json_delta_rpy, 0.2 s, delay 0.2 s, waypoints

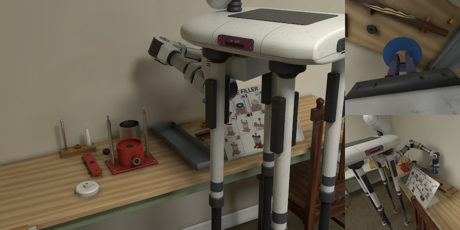R 611 -343 145, 0 0 -100, -32 95 0, 16. Base. Camera -789 1124 894, 70 -60 -38, -66 -75 -5

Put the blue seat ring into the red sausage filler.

{"arm": {"position": {"x": 10.2, "y": 64.7, "z": 14.0}, "rotation": {"roll": 0.0, "pitch": 0.0, "yaw": 4.0}, "grip": 0.17}, "base": {"forward": -0.3, "left": 0.0, "turn_left": 0.0}}
